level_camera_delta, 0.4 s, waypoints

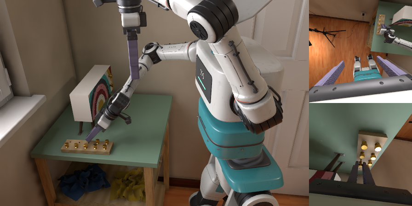R -331 818 1135, -64 76 7, -14 -2 -99, 16. L -76 355 859, 0 100 0, -11 0 99, 128. Base. Camera 1630, -2 49 87, 100 4 0

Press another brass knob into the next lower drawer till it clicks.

R542460562460542515484 L500500500 B500500500
